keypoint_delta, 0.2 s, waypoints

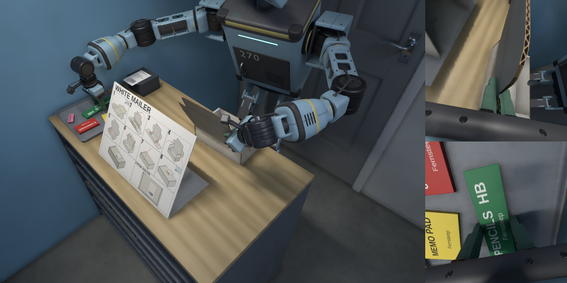R -529 816 1062, 4 100 6, -77 -1 64, 45. L 44 667 702, -39 65 66, 62 -35 71, 3. Base. Camera 836, -1 71 71, 100 2 0

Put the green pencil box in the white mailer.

R500500500492500507508500493 L500500500497501496503498503 B500500500
